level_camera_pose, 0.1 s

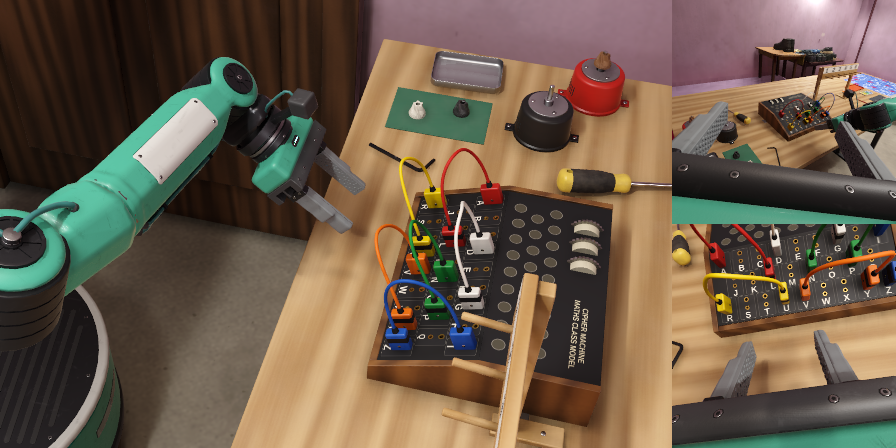R 32 831 837, 74 65 -18, -24 0 -97, 60. L -78 559 1282, 62 7 -78, -79 6 -61, 110. Camera 925, 2 72 69, 100 -2 0
R508708459574565482476500403060 L480640571562507422421506439110

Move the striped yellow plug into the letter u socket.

done
